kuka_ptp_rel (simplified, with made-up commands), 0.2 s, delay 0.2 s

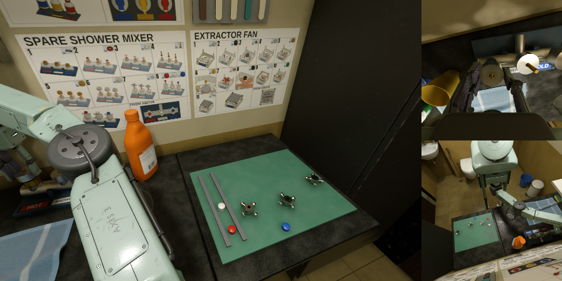R joints -17 109 -93 42 -75 103 -114, 747 416 116, 0 -1 -100, -10 -99 1, 45. Torso joints 600. Base. Head -13 34. Camera 242 -21 488, 80 -19 -56, -23 -97 0

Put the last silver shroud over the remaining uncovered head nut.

PTP_REL {A1 0.50, A2 -0.59, A3 -0.11, A4 1.14, A5 -0.16, A6 -0.78, A7 0.52}
GRIP(39.3)
